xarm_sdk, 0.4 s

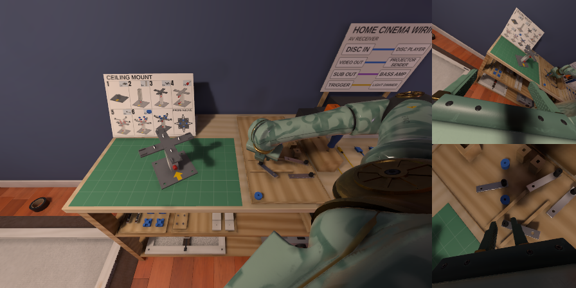R 357 -473 69, 18 -46 -87, -94 -34 -1, 30. L 292 367 317, 67 -56 -48, -47 -83 32, 110. Base. Head -40 43. Camera 141 -53 530, 57 -47 -68, -64 -77 0
right.set_servo_cartesian([357.0, -473.3, 69.2, -179.3, -29.6, -70.6])
right.set_gripper_position(231)
left.set_servo_cartesian([291.8, 366.7, 317.0, 146.8, -54.6, -1.3])
left.set_gripper_position(850)
base.move(0.0, 0.0, 0.0)
head.move(-39.5, 42.5)

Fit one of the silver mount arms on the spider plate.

right.set_servo_cartesian([357.3, -473.1, 64.7, -179.3, -29.6, -70.5])
left.set_servo_cartesian([291.8, 367.0, 317.0, 146.8, -54.6, -1.3])
